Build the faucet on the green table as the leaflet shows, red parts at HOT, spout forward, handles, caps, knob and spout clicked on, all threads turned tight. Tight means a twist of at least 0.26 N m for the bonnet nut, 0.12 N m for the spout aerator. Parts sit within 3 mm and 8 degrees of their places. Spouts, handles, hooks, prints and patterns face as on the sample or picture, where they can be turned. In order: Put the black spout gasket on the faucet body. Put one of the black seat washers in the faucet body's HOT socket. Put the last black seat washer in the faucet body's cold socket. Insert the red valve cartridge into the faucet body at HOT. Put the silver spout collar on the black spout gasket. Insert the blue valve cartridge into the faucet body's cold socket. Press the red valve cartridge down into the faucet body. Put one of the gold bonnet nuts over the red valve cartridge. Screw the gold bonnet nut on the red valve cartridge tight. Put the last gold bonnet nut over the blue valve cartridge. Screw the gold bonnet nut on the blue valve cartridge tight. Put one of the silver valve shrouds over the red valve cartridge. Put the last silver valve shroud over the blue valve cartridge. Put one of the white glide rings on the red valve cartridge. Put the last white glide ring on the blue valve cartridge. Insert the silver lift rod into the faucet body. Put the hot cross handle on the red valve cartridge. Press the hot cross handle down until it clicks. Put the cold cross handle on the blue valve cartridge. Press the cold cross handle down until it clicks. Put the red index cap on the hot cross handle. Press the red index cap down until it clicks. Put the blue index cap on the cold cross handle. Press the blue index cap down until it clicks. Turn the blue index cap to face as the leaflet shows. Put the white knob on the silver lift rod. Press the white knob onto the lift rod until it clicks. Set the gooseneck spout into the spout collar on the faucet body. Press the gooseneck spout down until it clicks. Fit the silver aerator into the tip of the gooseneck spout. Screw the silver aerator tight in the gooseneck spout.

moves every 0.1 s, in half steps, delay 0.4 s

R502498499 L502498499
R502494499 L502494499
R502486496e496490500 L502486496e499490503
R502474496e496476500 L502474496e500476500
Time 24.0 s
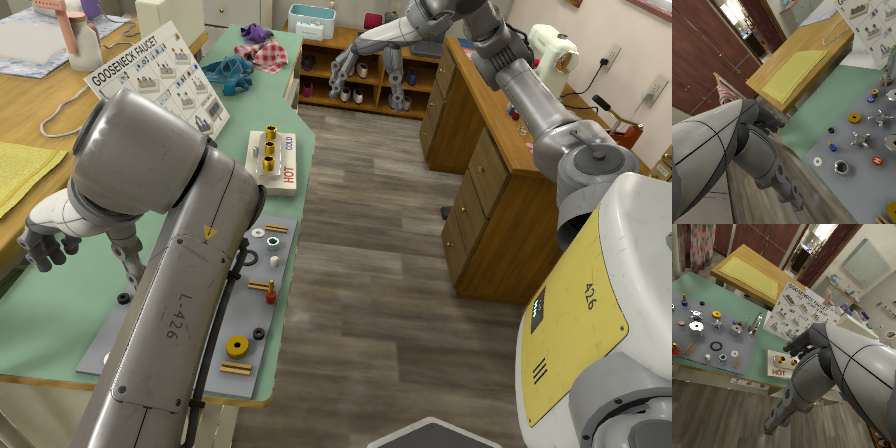C541 R525577428500600500407500536104t509490633i525612635m507613635r489613631e601567474 L443598334500600500593500464104t509510633i525388635m507387635r489387631e480581242

R502460496e498464501 L502460496e499462503
R503452498e495458499 L503452498e498458504
R502442499e492454498 L502442499e499452505
R502450499e492460498 L502450499e499458505
R501462497e496466500 L501462497e499466503
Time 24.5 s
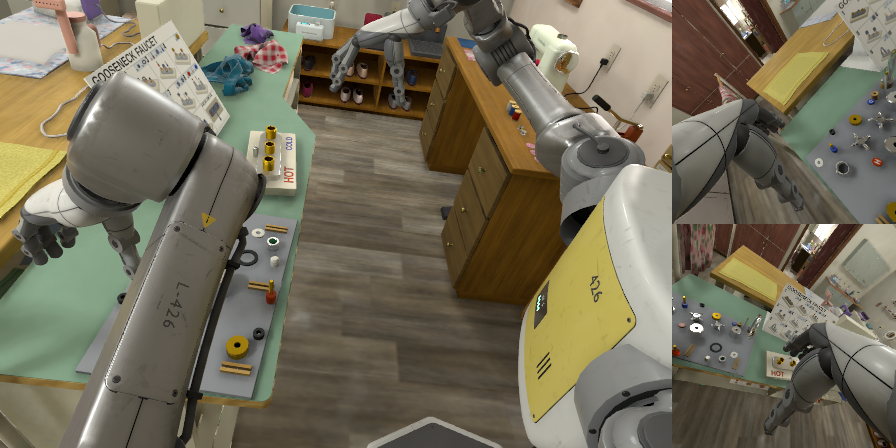C541 R525573428500600500407500536104t509490633i525612635m507613635r489613631e601564474 L443593334500600500593500464104t509510633i525388635m507387635r489387631e480578242

R501464497e496464500 L501464497e499464503
R501458497e498460501 L502458499e499458503
R503456498e497460499 L503456498e499460503
R503460498e496464500 L503460498e499464503
R503458498e496462500 L501458497e499462503
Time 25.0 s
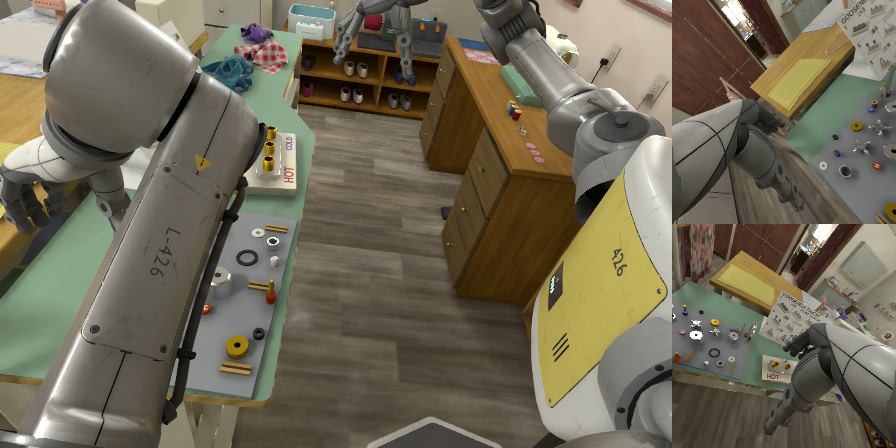C541 R525561428500600500407500536104t509490633i525612635m507613635r489613631e601553474 L443581334500600500593500464104t509510633i525388635m507387635r489387631e480566243

R501454497e496458500 L501454497e499458503
R501452497e496456500 L502452499e499456503
R502452496e496458500 L503452498e499456503
R503456498e497460499 L503456498e499460503
R502462499e497466499 L501462497e498464504
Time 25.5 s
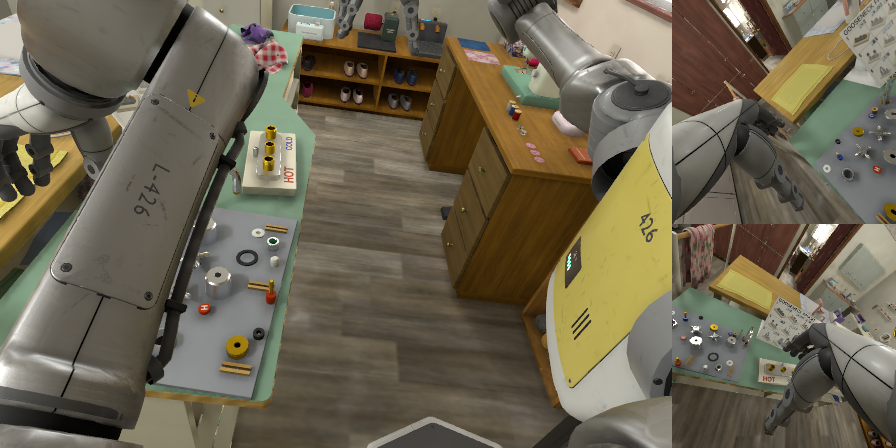C541 R525550428500600500407500536104t509490633i525612635m507613635r489613631e601542474 L443570334500600500593500464104t509510633i525388635m507387635r489387631e480555242

R502472499e498474501 L501472497e499474503
R501484497e498482501 L502484499e500482500
hold
R503498498
hold
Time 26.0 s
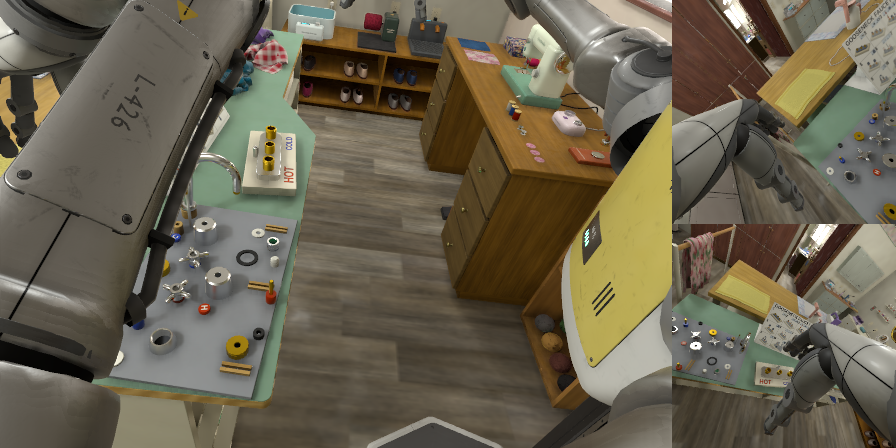C541 R525538428500600500407500536104t509490633i525612635m507613635r489613631e601529474 L443558334500600500593500464104t509510633i525388635m507387635r489387631e480542242

hold
hold
B500498500
B502493501
B504485502
L502498503 B506478502
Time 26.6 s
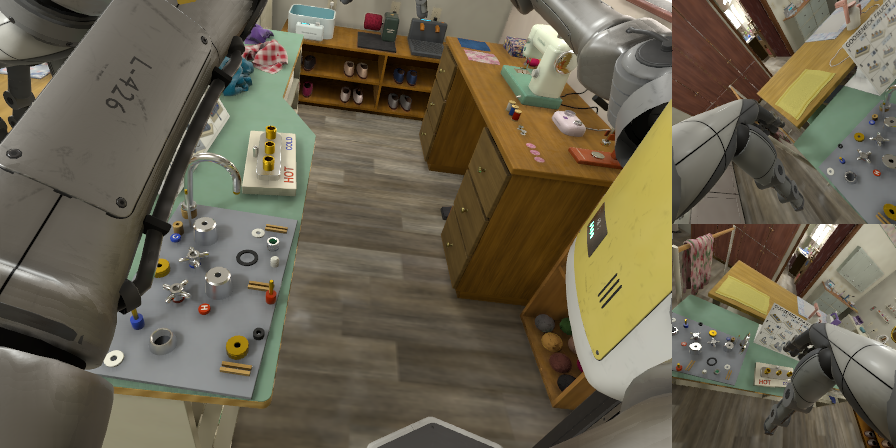C541 R525537428500600500407500536104t509490633i525612635m507613635r489613631e601528474 L443558334500600500593500464104t509510633i525388635m507387635r489387631e480541242

B507471503
B509464504
B511458505
B513452505
B514447506
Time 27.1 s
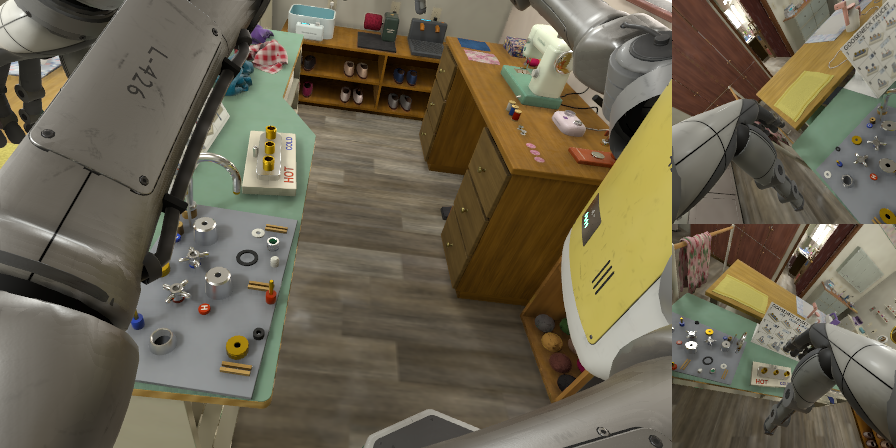C541 R525537434500600500406500535104t509490633i525612635m507613635r489613631e601528480 L443558340500600500593500464104t509510633i525388635m507387635r489387631e481541247

B515443506
B515439507
B516436507
B517433507
B518432507
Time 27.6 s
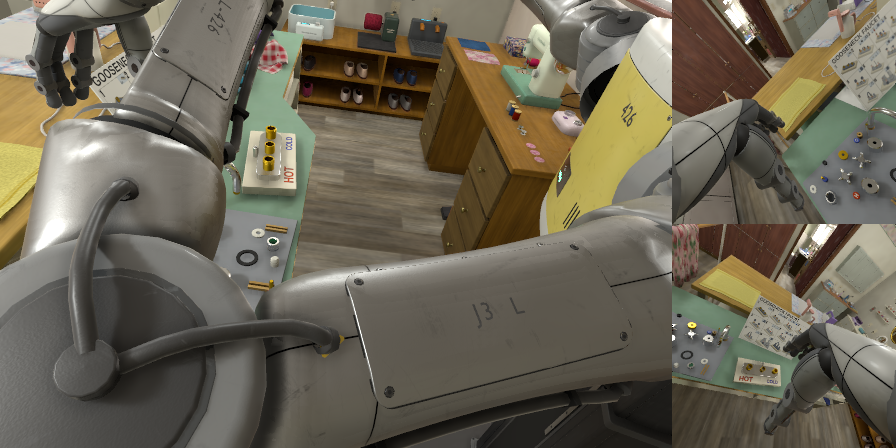C541 R525537462500600500406500533104t509490633i525612635m507613635r489613631e601528510 L446558366500600500594500467104t509510633i525388635m507387635r489387631e486541275

B518431508
B518431508
B518432507
B517434507
B516437507
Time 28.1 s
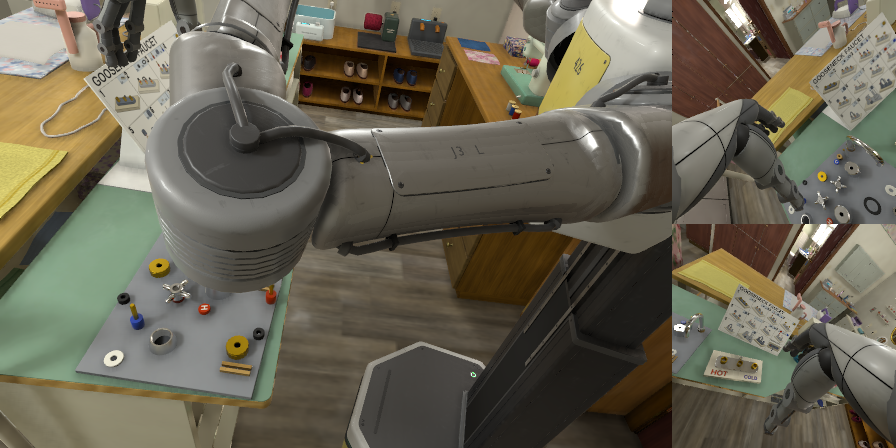C541 R526537493500600500405500531104t509490633i525612635m507613635r489613631e600527540 L449558395500600500595500469104t509510633i525388635m507387635r489387631e490541302

B516440507
B515443506
B514448506
B512453505
B510459504
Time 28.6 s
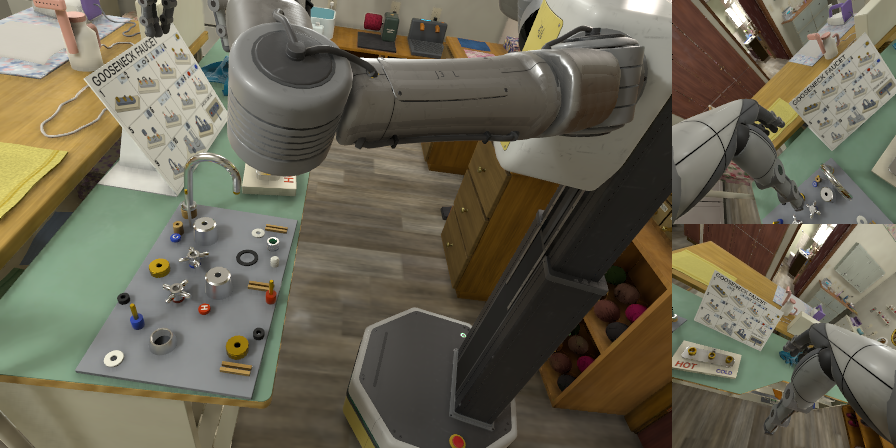C541 R525537528500600500404500528104t509490633i525612635m507613635r489613631e598527576 L451558428500600500596500472104t509510633i525388635m507387635r489387631e495541336

B509466504
B507473504
B505479502
B503486501
hold
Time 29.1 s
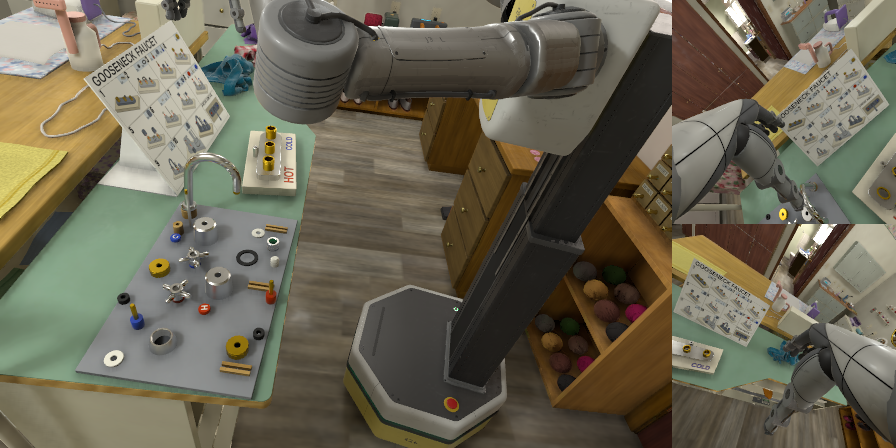C541 R523538553500600500404500526104t509490633i525612635m507613635r489613631e595527604 L452558451500600500596500473104t509510633i525388635m507387635r489387631e498541361

hold
hold
hold
hold
hold
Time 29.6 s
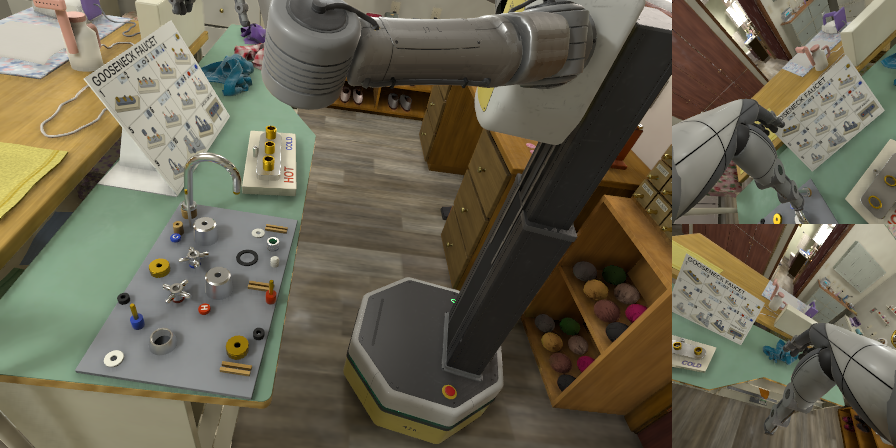C541 R523538561500600500403500526104t509490633i525612635m507613635r489613631e594527614 L452558458500600500597500474104t509510633i525388635m507387635r489387631e499541370

R503500501
R503500494497502499500
R502504483489504497500e493506500
R498510473481506495500e493506500
R499516466472510491500e492504498
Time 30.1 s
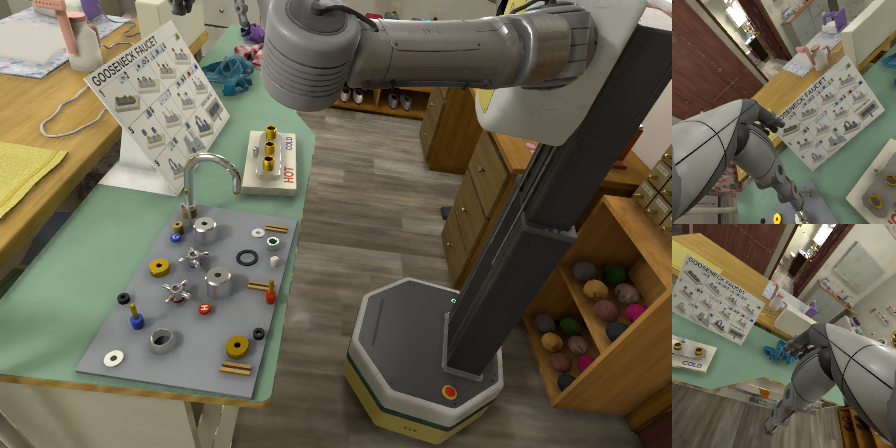C541 R523537560500600500403500526104t509490633i525612635m507613635r489613631e595527614 L452558458500600500597500474104t509510633i525388635m507387635r489387631e499541370

R498520457462516487500e490508499
R498522448455522482500e487508498
R498522441448528477500e488514500
R498518437442534471500e488516500
R495514436437542463500e484512496
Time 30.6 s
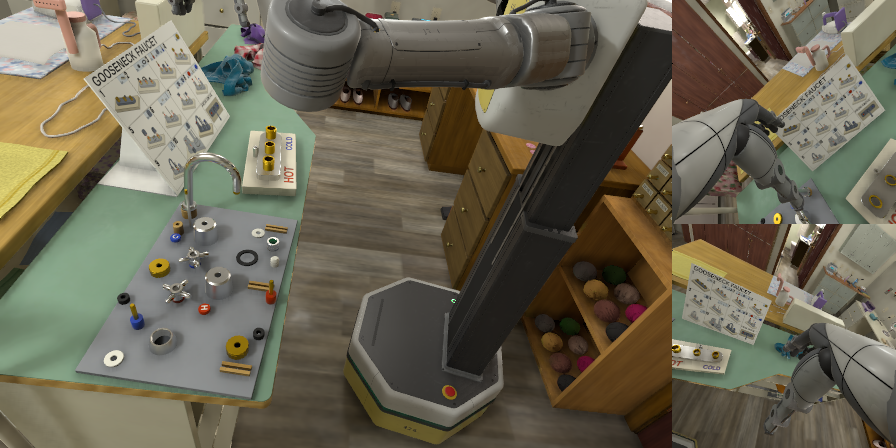C541 R523540553505598482406511531104t509490633i525612635m507613635r489613631e594528614 L452558457500600500597500474104t509510633i525388635m507387635r489387631e499541370

R490508434432550454500e485514497
R483502438429558446500e485516497
R475500445429564437500e484516496
R465498456429570426500e485520497
R453498467430574416500e481522495
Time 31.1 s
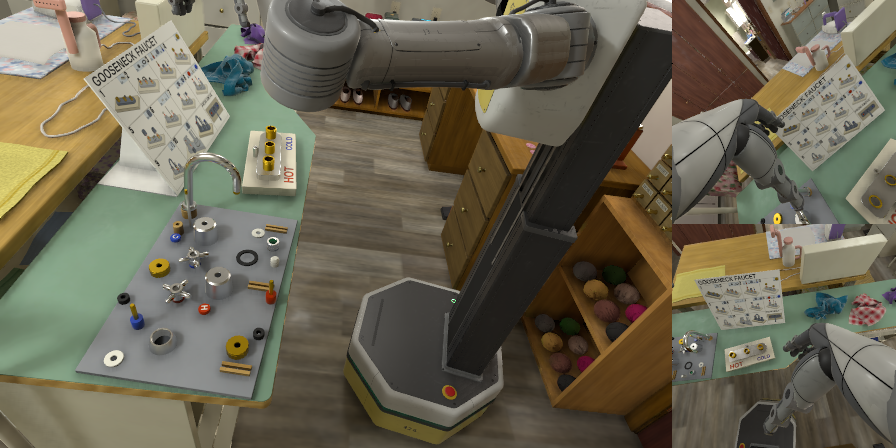C541 R521545535515572432427554542104t509490633i525612635m507613635r489613631e591530613 L452558458500600500597500474104t509510633i525388635m507387635r489387631e499541370

R442504480434578406500e485522497
R434514494437578400500e486518496
R428526507441578393500e486518496
R424538521442576388500e485520495
R426552531445574386500e486524496 Le497502502
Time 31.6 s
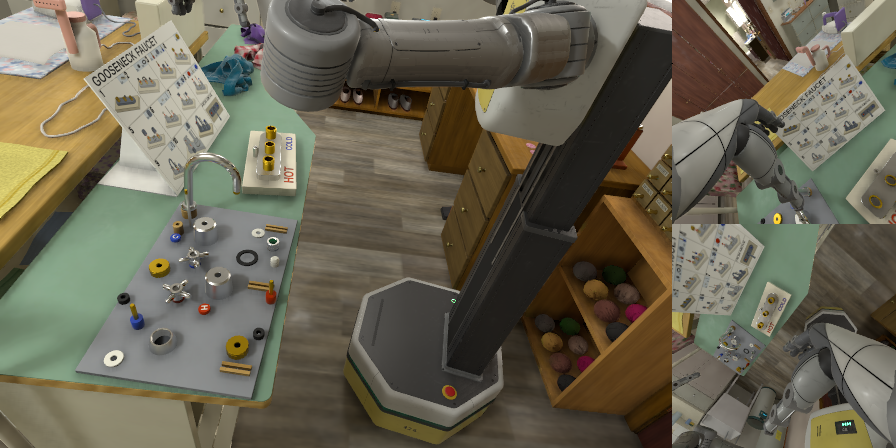C541 R510542522485512402505599512104t509490633i525612635m507613635r489613631e587534613 L452558458500600500597500474104t509510633i525388635m507387635r489387631e499541370

R428564539447572385500e486524496 Le497502502
R433572544449568388500e486520496
R440578548449564393500e488520495
R449582552451562399500
R458584552455558406500e489518497
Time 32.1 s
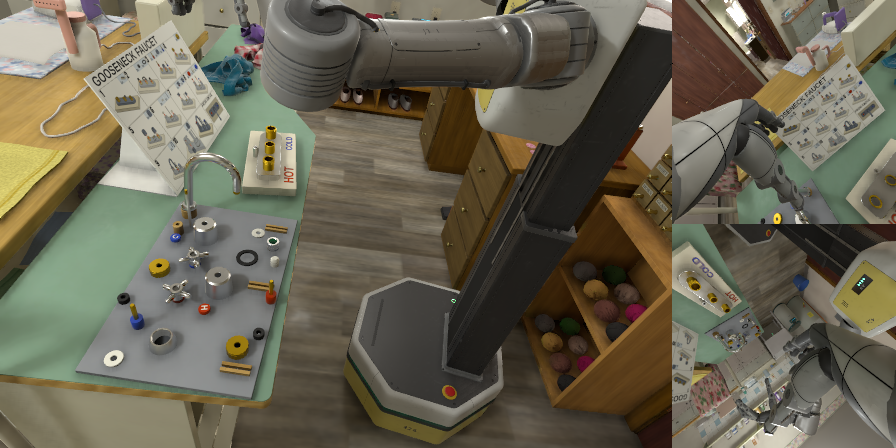C541 R487553528429513431568538437104t509490633i525612635m506613635r489613631e584539612 L452558457500600500597500474104t509510633i525388635m507387635r489387631e499541370

R468582549457552414500e491514496
R474574547460548424500e491508496
R481568543466544434500
R486560540471538445500
R491550533475532457500
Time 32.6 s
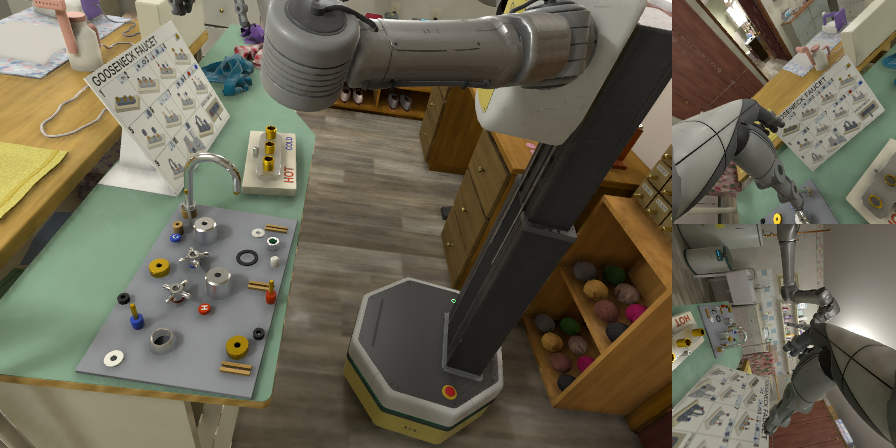C541 R472579544436563456508449415104t509490633i525612635m506613635r489613631e582544611 L452558458500600500597500474104t509510633i525388635m507387635r489387631e499541370

R495536524483524466500
R498524517490516478500
R501512509494510490500
hold
hold
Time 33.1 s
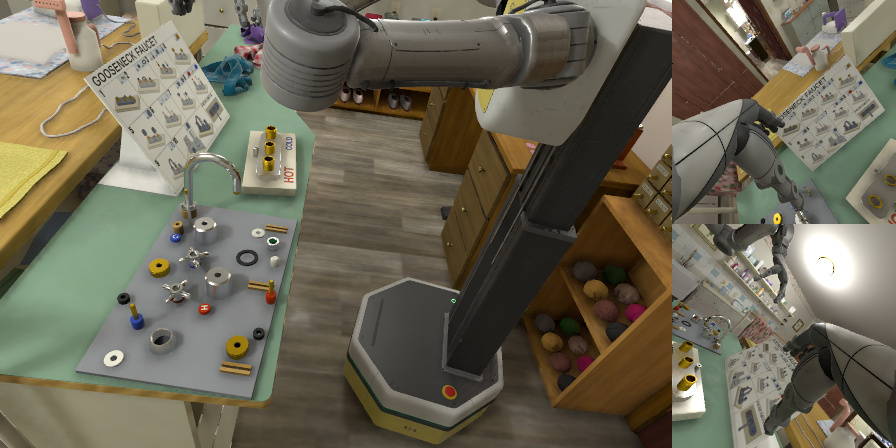C541 R469594553456577454456437436104t509490633i525612635m506613635r489613631e581546610 L452558458500600500597500474104t509510633i525388635m507387635r489387631e499541370

hold
hold
hold
R504496495
hold
hold
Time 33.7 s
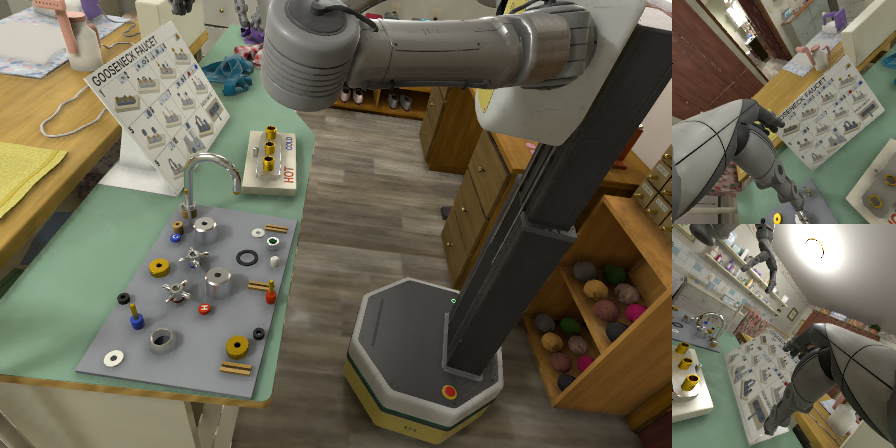C541 R468597555459579454448438441104t509490633i525612635m506613635r489613631e581547611 L452558458500600500597500474104t509510633i525388635m507387635r489387631e499541370

R501500497
R501516497
R503536498
R503550498
R502554499
R501546497
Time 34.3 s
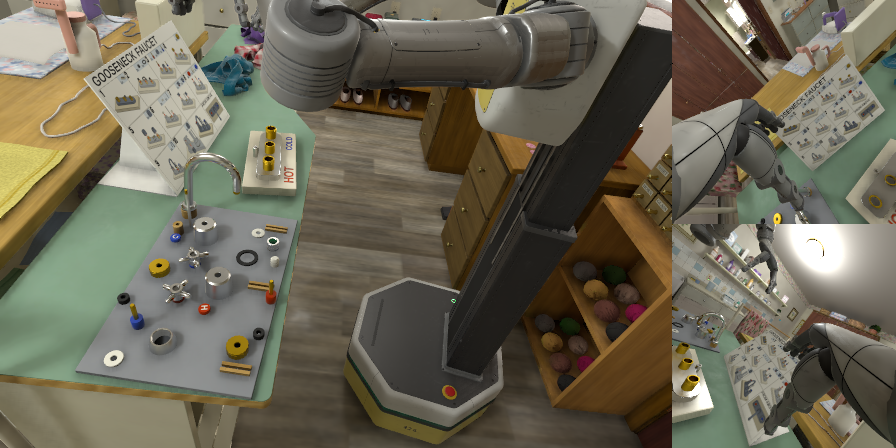C541 R469597555459579454448438441104t509490633i525612635m506613635r489613631e582547611 L452558458500600500597500474104t509510633i525388635m507387635r489387631e499541370

R503532498
R503516498
hold
hold
hold
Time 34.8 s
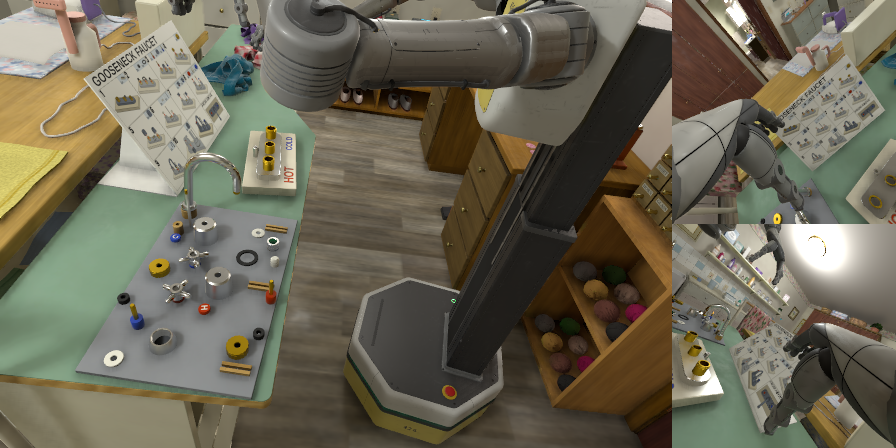C541 R469611555459579454448438441104t509490633i525612635m506613635r489613631e580556609 L452558458500600500597500474104t509510633i525388635m507387635r489387631e499541370

Lm500501500
Li497500500m499516499r500509501
Li494500500m498543486r499540495
Li493500500m500557462r500565467
Li495500500m501543450r500553446
Lm502519463r502524454
Lm501504484r501504477
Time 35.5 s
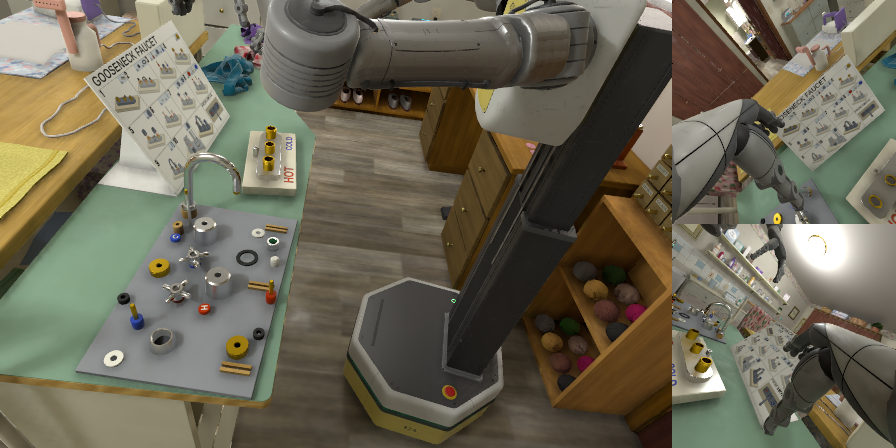C541 R469612555459579454448438441104t509490633i525612635m506613635r489613631e580557609 L452558458500600500597500474100t509510633i523388635m506400635r489394632e499541370

Lm500501495r501501493
Lr500499495
hold
hold
hold
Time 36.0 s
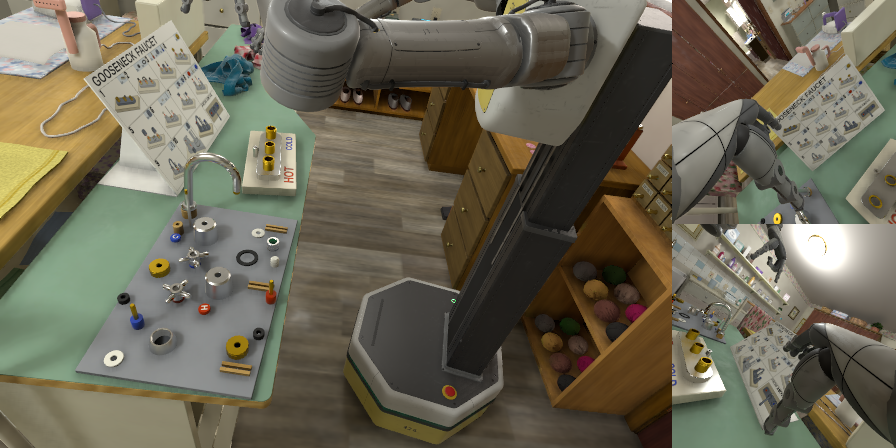C541 R469612555459579454448438441104t509490633i525612635m506613635r489613631e580557609 L452558458500600500597500474073t509510633i517388634m507453581r489457576e499541370

L510512481500504500500t501495501i500508501
L515526461500510500500t501491501i499511501
L521546437500514500500t502489500i500512500
L527562419500518500500t502490500i500510500
L531578410502522499500t502491499i500510496
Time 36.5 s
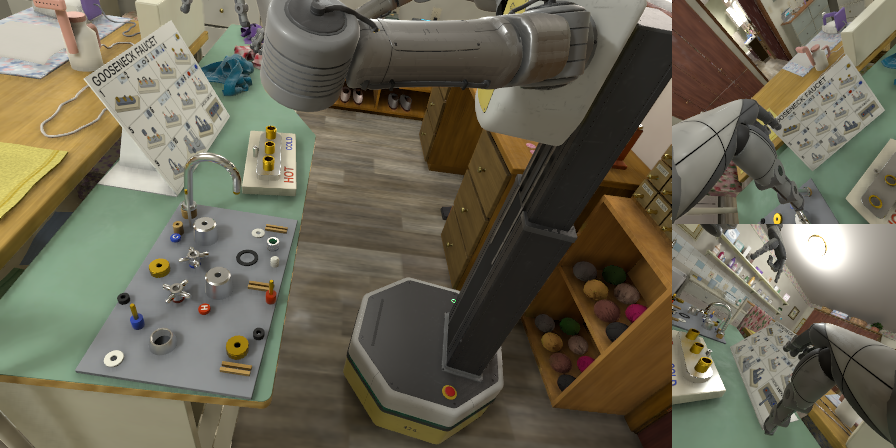C541 R469612555459579454448438441104t509490633i525612635m506613635r489613631e580557609 L452558457500600500596500474073t509510633i517388634m506453580r489456572e499541370

L534588407502524499500t502491495i500510492
L532598408500524500500t503490492i500510490
L530604413500522500500t502490490i500509493
L528610421500520500500t502491493i500509496e578512436
L526614425500518500500t502490497i501509499e573508446
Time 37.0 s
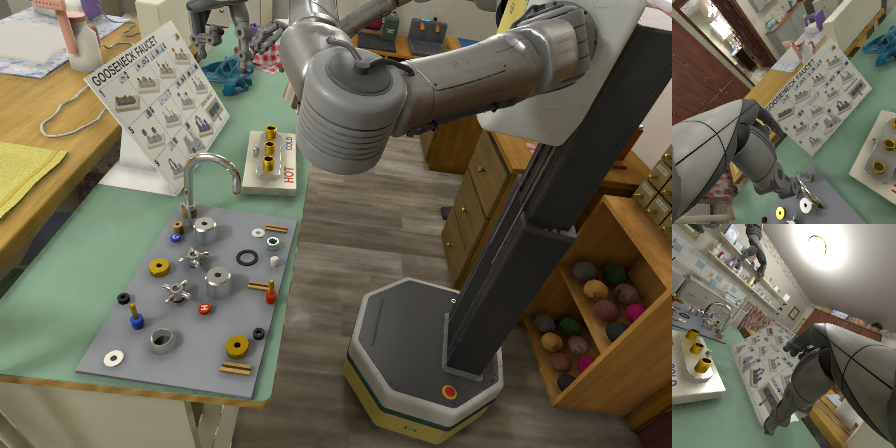C541 R469612555459579454448438441104t509490633i525612635m506613635r489613631e580557609 L458574438500600500591500458046t511493633i516409633m506453580r489456572e511548350

L525616428500516500500t501493499i501510500
L525616432499516498500t501495500i501505500
L525616435499518498500t501496500i501505500
L521614441500518500500t501496500i501505500
L515602459t501495500i500504500
